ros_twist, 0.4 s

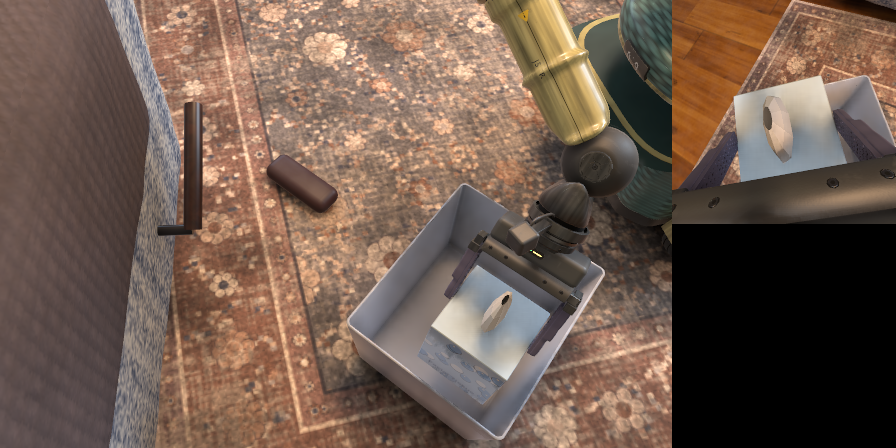R 506 326 273, 47 38 -80, 61 -79 -2, 109. Camera 776 534 945, -14 -49 -86, -97 23 3

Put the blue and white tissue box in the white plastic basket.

twist: {linear: {x: -0.001, y: 0.000, z: -0.210}, angular: {x: 0.00, y: 0.00, z: 0.00}}
gripper: {position: 0.108}
